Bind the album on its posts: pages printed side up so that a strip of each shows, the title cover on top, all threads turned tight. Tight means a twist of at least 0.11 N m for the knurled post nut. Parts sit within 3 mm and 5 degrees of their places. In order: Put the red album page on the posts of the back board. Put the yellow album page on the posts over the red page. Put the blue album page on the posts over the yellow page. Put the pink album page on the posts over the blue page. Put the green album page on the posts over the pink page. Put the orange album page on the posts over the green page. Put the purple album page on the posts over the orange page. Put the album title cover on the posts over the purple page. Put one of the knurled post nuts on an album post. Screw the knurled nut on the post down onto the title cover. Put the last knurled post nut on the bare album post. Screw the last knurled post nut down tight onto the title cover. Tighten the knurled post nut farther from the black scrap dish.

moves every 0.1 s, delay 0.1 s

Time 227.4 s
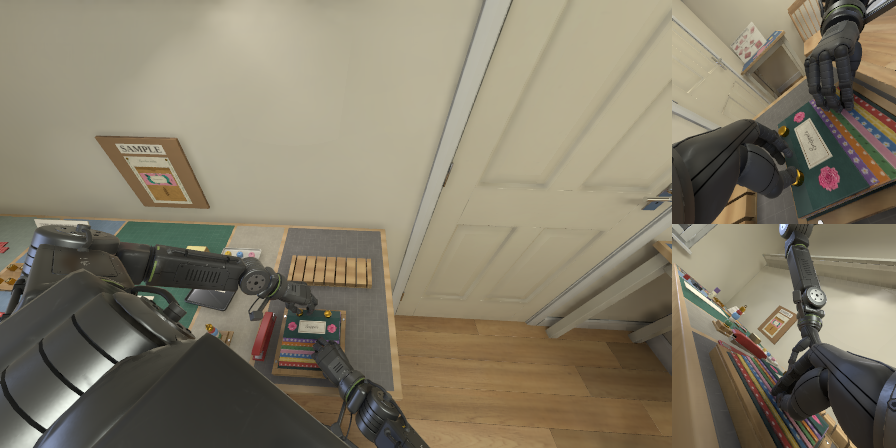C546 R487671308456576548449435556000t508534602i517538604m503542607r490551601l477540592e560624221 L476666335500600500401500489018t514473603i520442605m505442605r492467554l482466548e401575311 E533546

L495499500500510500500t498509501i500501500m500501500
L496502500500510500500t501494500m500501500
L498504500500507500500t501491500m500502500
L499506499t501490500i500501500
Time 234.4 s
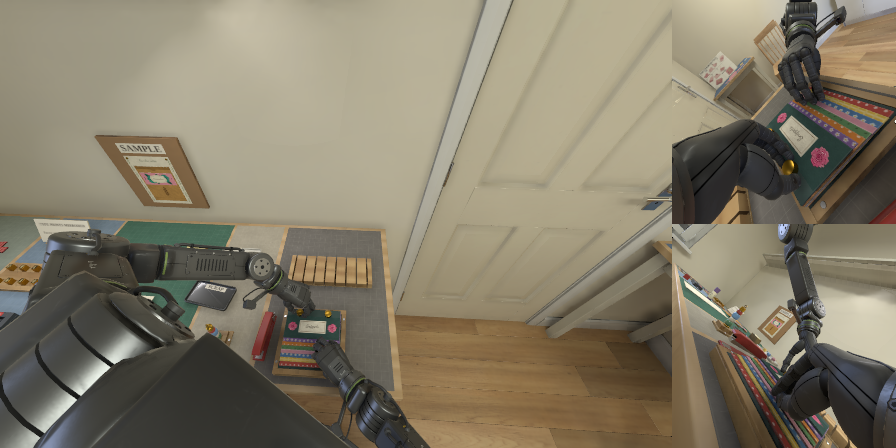C546 R487671308456576548449435556000t508534602i517538604m503542606r490551601l477540592e561624221 L474669336499600500401499513015t514475604i520448605m505447605r492466554l482468549e403578312 E533546

L501499499500522499500t503472486i498514494m499513493
L501499500500537500500t502476489i499513495m500513494r500500498l501499498
L501499500500545500500t500482493i500510497m502508497r500500498l500500498
L501499499500548500500t499484494i500508497m501507497r500500498
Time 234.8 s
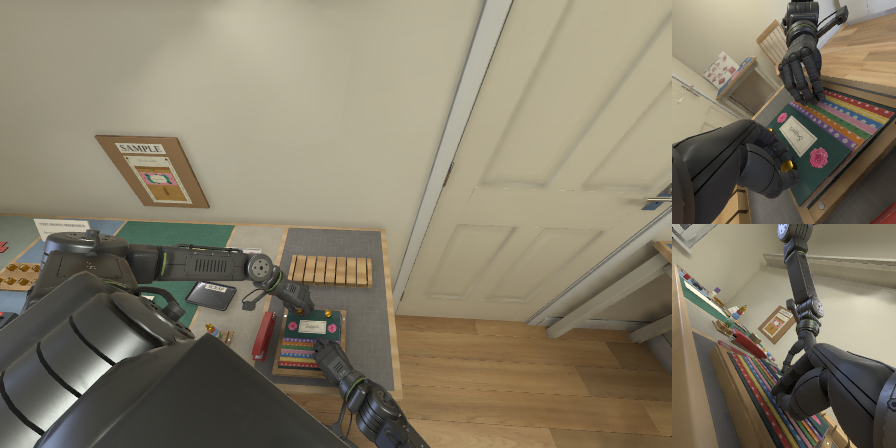C546 R487671308456576548449435557000t508534602i517538604m503541606r490551601l477540592e561624221 L474669335500600500403500522009t515471603i519449605m503450604r492466552l483466547e404579312 E533546

L501499499500549500500t498487495i499507498m500506498r500500498l500500498
L501499499500549500500t497490497i499505499m500505499r500500498
L501499499500548500500t496491498i499504499m501504499l500499498
L500499499500537500500t496492498m501503499r499499498
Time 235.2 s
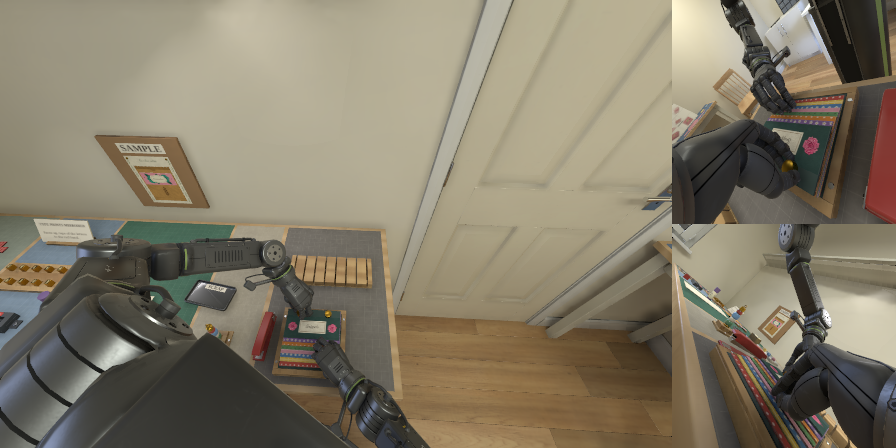C546 R487671308456576548449435557000t508534602i517538604m503541606r490551601l477540592e561624221 L474669335500600500426500567011t515473604i520449605m505450605r492466549l482466545e411585314 E533546

Lt497493498i500503499m501501499
L500499499t497500500i500499500m500498500
Lr500500502l500500502
Lt497498499i500502499m500501499r500500504l500501503
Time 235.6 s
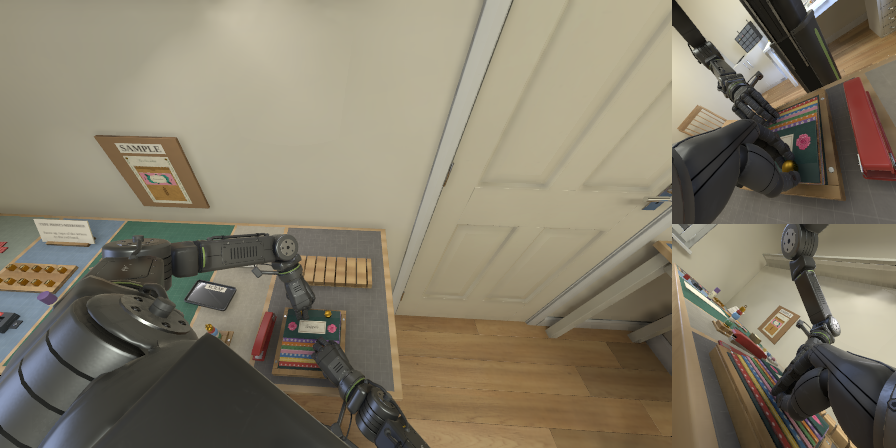C546 R487671308456576548449435557000t508534602i517538604m503541606r490551601l477540592e561624221 L474669335500600500450500587012t515473604i520448605m505449605r491465548l482466543e416588317 E533546

Lt499492497i499504499m500504498r500500503
L501500499500498500500t500492498r500499500l501500500
L501499499500483500500t500497500i500501500m500501500r500500498l500499499
L500499499500464500500t500501500i500499500m500499500r500500499e479486491
